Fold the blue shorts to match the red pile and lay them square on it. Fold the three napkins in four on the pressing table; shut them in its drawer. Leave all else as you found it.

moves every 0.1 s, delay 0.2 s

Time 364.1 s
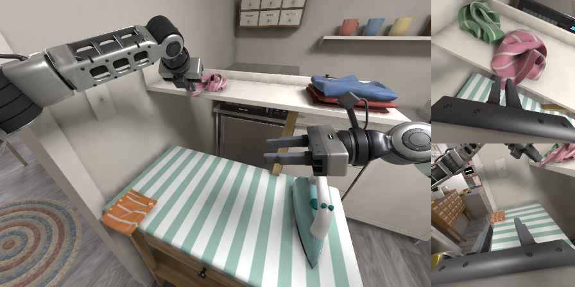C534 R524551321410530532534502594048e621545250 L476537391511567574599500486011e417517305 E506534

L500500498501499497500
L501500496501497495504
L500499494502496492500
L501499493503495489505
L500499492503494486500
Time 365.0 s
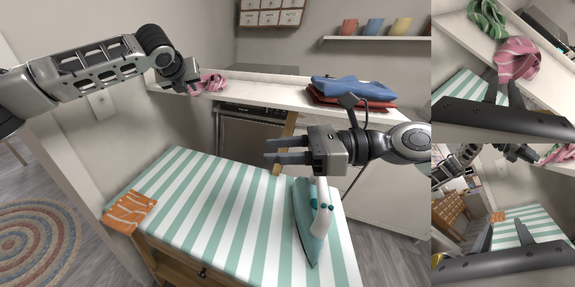C534 R524551321410530532534502594048e621545250 L476536386518558579597474497021e410521302 E506534

L501500493503493486503
L500500494503493485500
L500500495503493485503
L500500497503493486500
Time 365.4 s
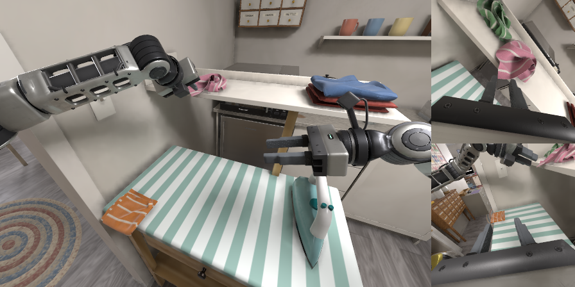C534 R524551321410530532534502594048e621545250 L477536383521550584589454506027e406525301 E506534

L501500497503493486503
L501500498504493486500
L500500499504492486500
L500501500503492485500
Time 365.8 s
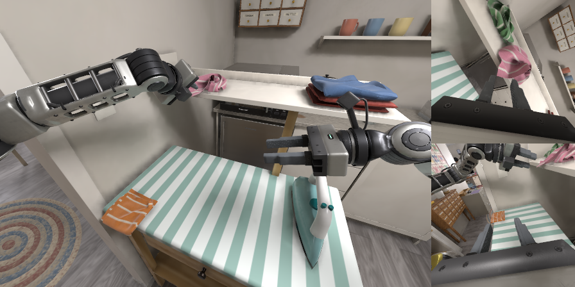C534 R524551321410530532534502594048e621545250 L477536381522541588575435512033e403530300 E506534

L500501501503493485500
L500503501503493486500
L501504500504493486500
L501505501504493486500e502512500
